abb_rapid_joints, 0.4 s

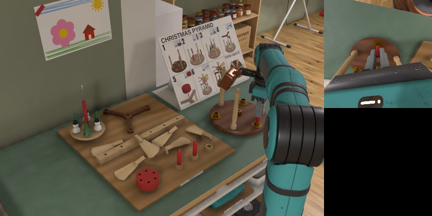R joints 68 0 103 0 77 -70, 286 -548 79, 0 0 -100, -4 100 0, 12. Camera -6 620 848, 43 -72 -55, -86 -52 0
MoveAbsJ [67.7,0.1,103.0,-0.1,76.9,-70.1], vmax, fine, tool0;
g_MoveTo 12.3;

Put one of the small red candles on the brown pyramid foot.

MoveAbsJ [67.6,0.0,103.1,-0.1,76.9,-70.1], vmax, fine, tool0;
g_MoveTo 29.5;
